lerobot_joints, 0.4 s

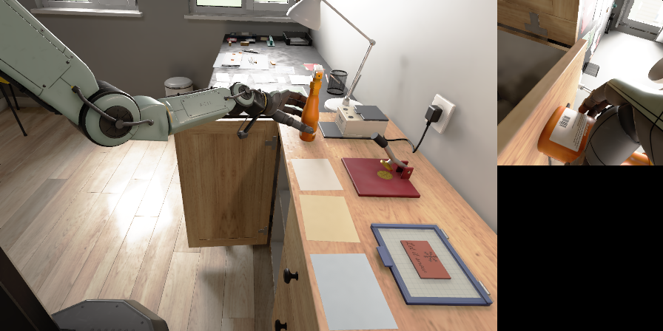R joints -47 26 60 -44 -19 -30, 674 498 855, 92 -10 -38, 11 99 0, 94, tips 20 0 149, 27 113 150, 5 114 150, -16 114 145. Torso joints 659. Camera 476 -319 1251, 2 82 -57, 100 0 3
{"j1.pos": -46.5, "j2.pos": 25.8, "j3.pos": 59.8, "j4.pos": -43.8, "j5.pos": -18.8, "j6.pos": -29.7, "grip.pos": 82, "thumb_x.pos": 19.7, "thumb_y.pos": 0.4, "thumb_z.pos": 149.1, "index_x.pos": 27.1, "index_y.pos": 113.2, "index_z.pos": 150.2, "middle_x.pos": 5.3, "middle_y.pos": 114.5, "middle_z.pos": 149.8, "ring_x.pos": -16.1, "ring_y.pos": 114.1, "ring_z.pos": 145.4, "t1.pos": 658.8}

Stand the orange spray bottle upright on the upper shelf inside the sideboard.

{"j1.pos": -46.6, "j2.pos": 25.9, "j3.pos": 59.7, "j4.pos": -44.1, "j5.pos": -18.9, "j6.pos": -29.5, "grip.pos": 74, "thumb_x.pos": 19.8, "thumb_y.pos": 4.5, "thumb_z.pos": 148.6, "index_x.pos": 27.1, "index_y.pos": 107.3, "index_z.pos": 149.7, "middle_x.pos": 5.3, "middle_y.pos": 109.3, "middle_z.pos": 149.8, "ring_x.pos": -16.1, "ring_y.pos": 109.2, "ring_z.pos": 145.4, "t1.pos": 658.8}
